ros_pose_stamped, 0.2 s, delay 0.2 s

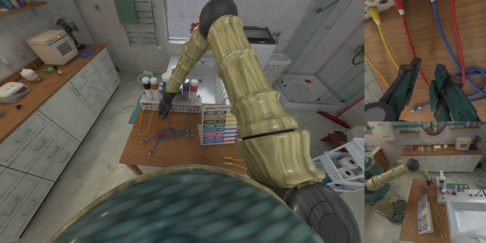R 787 -75 910, 10 30 -95, -80 -54 -25, 26. Base. Head -18 52. Camera 122 -23 1661, 59 -19 -79, -31 -95 0
pose: {position: {x: 0.7866, y: -0.0747, z: 0.9102}, orientation: {x: -0.877, y: 0.453, z: 0.025, w: 0.155}}
gripper: {position: 0.0256}
base: {forward: 0.0000, left: 0.0000, turn_left: 0.000}
head: {pan: -0.312, tilt: 0.908}

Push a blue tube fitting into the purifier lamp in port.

pose: {position: {x: 0.7717, y: -0.0750, z: 0.9234}, orientation: {x: -0.812, y: 0.537, z: 0.008, w: 0.226}}
